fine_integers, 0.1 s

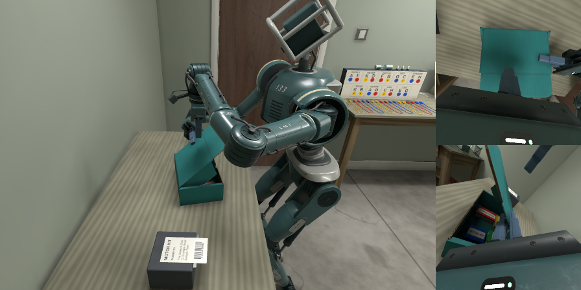R 429 18 139, -1 99 -12, 64 10 76, 7. L 415 124 234, 2 -3 -100, -6 -100 3, 0. Base. Camera 431 915 635, -9 -87 -49, -100 9 2
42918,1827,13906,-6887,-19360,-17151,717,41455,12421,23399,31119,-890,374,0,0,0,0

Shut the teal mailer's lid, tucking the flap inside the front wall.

42904,1814,13839,-6893,-19226,-17209,0,38651,8010,23143,31296,1274,71,32,8,-1,0
